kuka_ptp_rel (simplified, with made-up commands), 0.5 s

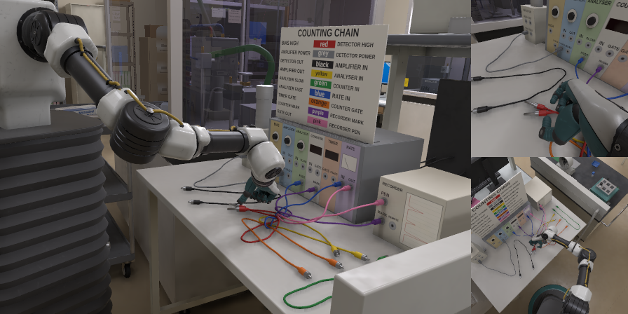R joints -4 59 86 98 -55 -16, 400 -433 838, -10 51 -86, 99 15 -3, 16, tips 17 25 107, 17 69 108, 6 43 75, -10 40 66, -22 39 59. Torso joints 380. Base. Camera -408 -1117 1266, 71 65 -27, 68 -73 3

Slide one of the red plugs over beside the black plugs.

PTP_REL {A1 -0.78, A2 -0.30, A3 0.83, A4 -0.42, A5 1.93, A6 0.30}
GRIP(15.5)
SET_thumb({thumb_x 0.0, thumb_y 1.0, thumb_z -0.5})
SET_index({index_x 0.0, index_y -1.0, index_z -0.5})
